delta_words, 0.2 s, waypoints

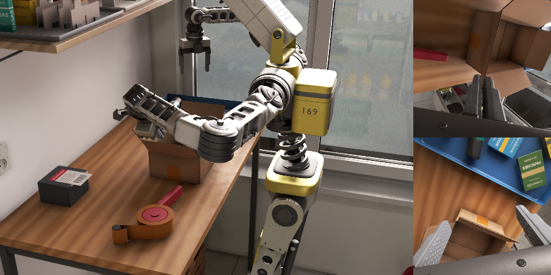R -47 594 1898, -2 100 0, 93 1 36, 93. L -139 631 1377, 21 77 61, 25 -64 73, 4. Base. Camera 873, 0 42 91, 100 0 0

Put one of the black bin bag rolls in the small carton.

R left 20 down 24 away 45 tipaway 1 cw 6 tipleft 1 close 4 L right 0 tipaway 0 open 3 B500500500
